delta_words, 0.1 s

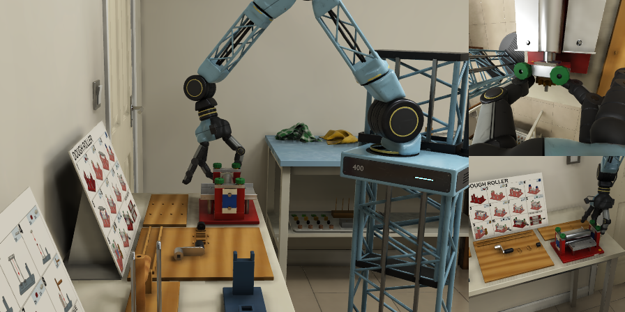R -21 447 1819, 30 93 -19, -95 30 -5, 46, tips 0 -36 176, 30 123 158, 0 34 178, -30 123 158. Base. Camera 1404, 0 21 98, 100 -2 0

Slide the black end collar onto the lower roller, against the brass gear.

R left 1 up 9 away 10 close 1t500502500i500500500m500499500r500501499 B500500500
